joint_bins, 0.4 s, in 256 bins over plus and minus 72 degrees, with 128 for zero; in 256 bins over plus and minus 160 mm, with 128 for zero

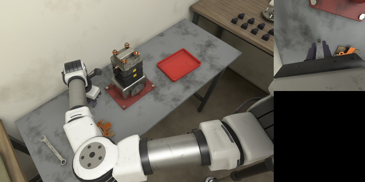R joints -65 82 102 85 97 76 42, 764 210 761, 1 0 -100, -90 -44 -1, 22. Torso joints 646. Base. Camera 305 287 1458, 45 -32 -84, -63 -77 -4

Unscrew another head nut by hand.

126 141 119 135 116 138 170 51 128 128 128 128
